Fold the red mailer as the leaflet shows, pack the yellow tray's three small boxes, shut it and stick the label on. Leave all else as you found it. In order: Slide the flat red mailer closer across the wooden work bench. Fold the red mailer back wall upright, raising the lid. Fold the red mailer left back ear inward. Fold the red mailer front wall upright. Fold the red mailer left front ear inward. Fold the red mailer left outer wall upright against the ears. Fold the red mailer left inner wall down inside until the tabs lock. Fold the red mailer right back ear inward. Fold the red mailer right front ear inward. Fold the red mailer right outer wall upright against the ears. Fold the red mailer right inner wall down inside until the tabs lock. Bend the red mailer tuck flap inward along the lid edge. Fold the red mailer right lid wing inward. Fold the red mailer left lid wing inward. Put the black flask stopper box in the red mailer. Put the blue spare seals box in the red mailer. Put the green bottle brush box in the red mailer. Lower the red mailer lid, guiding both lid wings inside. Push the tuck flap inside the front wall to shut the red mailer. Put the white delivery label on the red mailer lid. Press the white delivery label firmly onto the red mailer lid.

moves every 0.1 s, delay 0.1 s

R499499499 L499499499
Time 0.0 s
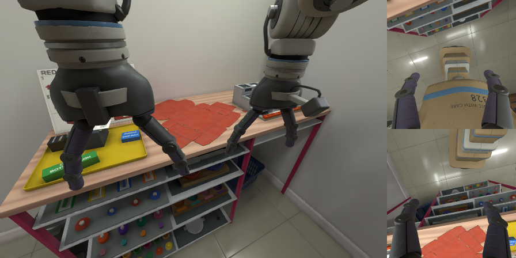C531 R539549315500600500401500483126t500426646i500574647e580479276 L479540286500600500599500517126t500575646i500426647e437476245 E490532

E511510
E536534
E567563
E590585
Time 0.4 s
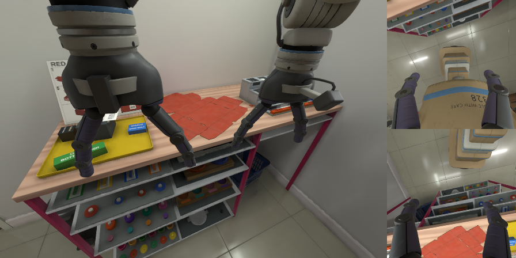C535 R545548313500600500400500490126t500426646i500574647e583478271 L483538289500600500600500510126t500575646i500426647e439474250 E494536

E594588
L499499498 E573569
hold
hold
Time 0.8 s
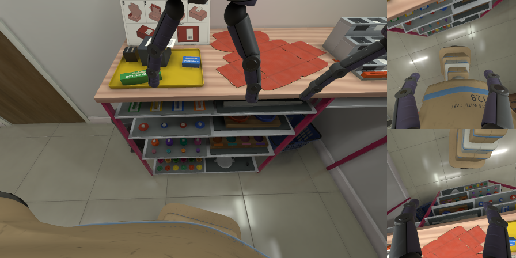C555 R572541297500600500403500526126t500426646i500574647e593472244 L505532296500600500597500474126t500575646i500426647e450468275 E515555

hold
hold
hold
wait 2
R499497498 L499498499
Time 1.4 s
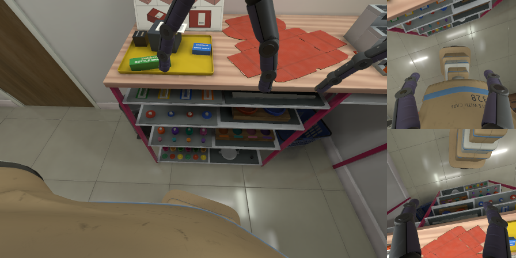C557 R574541295500600500404500529126t500426646i500574647e593471241 L508531296500600500596500471126t500575646i500426647e452467278 E517557

R499493498e503498505 L499493499e500495499
R499487499e505494508 L499487499e500488498
R499481499e505489509 L499482499e499481498
R498477499e503485508 L499478499e500478497
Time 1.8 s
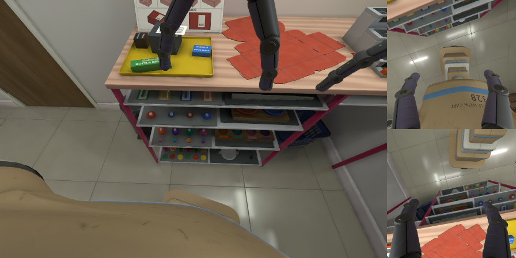C557 R574540295500600500404500529126t500426646i500574647e594473242 L508531297500600500596500471126t500575646i500426647e452468277 E517557

R498472499e499480506 L499472499e501476494
R499470499e495478503 L498470499e502476492
R499474499e495478501 L498473498e501478495
R499476499e497478501 L499476499e501478497
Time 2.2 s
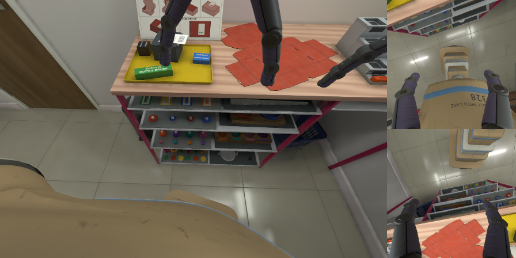C557 R575539296500600500404500530126t500426646i500574647e595474245 L508529298500600500596500471126t500575646i500426647e452467276 E517557

R499478499e499479501 L499479500e501479499
R499478499e498479501 L499478500e501479499
R499479499e499480501 L499479499e500479501
R498476499e498478501 L499476499e500478499
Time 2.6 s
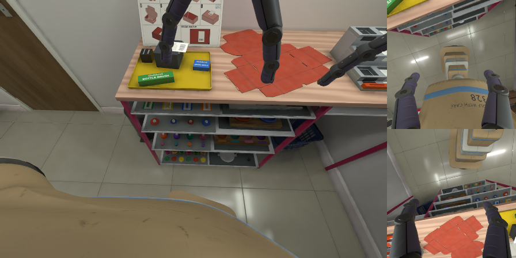C557 R575539297500600500404500529126t500426646i500574647e594474246 L509529299500600500596500471126t500575646i500426647e453467275 E517557

R498477499e498479501 L498477499e500478499
R499477499e499479502 L498478499e500479500
R499478499e499480502 L499478499e500479500
R499478500e499479501 L499477499e501479499
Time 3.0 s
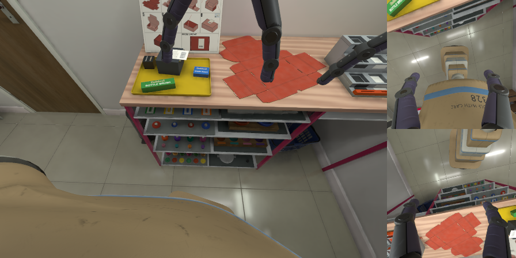C557 R575539298500600500404500529126t500426646i500574647e594474246 L509530299500600500596500471126t500575646i500426647e453467275 E517557

R499478499e498479501 L499478499e501479499
R499477499e499479501 L499478499e500479500
R499479499e500480502 L498480499e500479501
R499483499e503482503 L498483499e499480504
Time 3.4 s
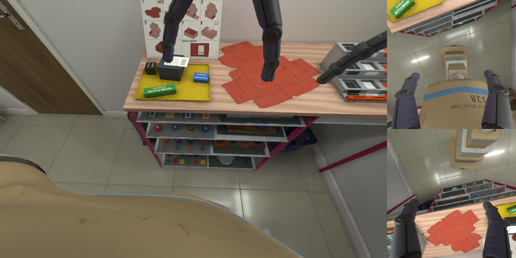C557 R575539298500600500404500529126t500426646i500574647e594473247 L509530300500600500596500471126t500575646i500426647e453466275 E517557

R498488499e503487503 L499488499e499484504
hold
hold
hold
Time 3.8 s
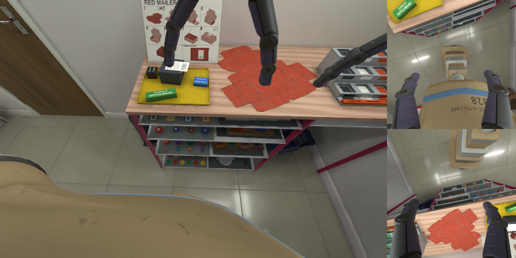C557 R575541299500600500404500529126t500426646i500574647e595474248 L509532300500600500596500471126t500575646i500426647e452466276 E517557

hold
hold
hold
B502496503
B505489508
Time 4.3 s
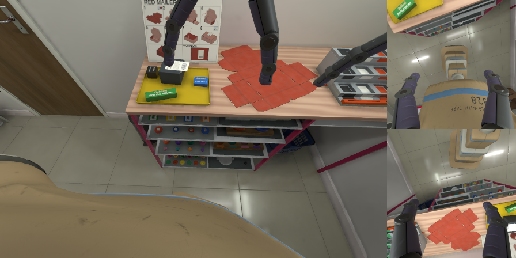C557 R575541299500600500404500529126t500426646i500574647e595474248 L509532300500600500596500471126t500575646i500426647e452466276 E517557

B509481513
R503500499 B514473519
B518465524
B521458529
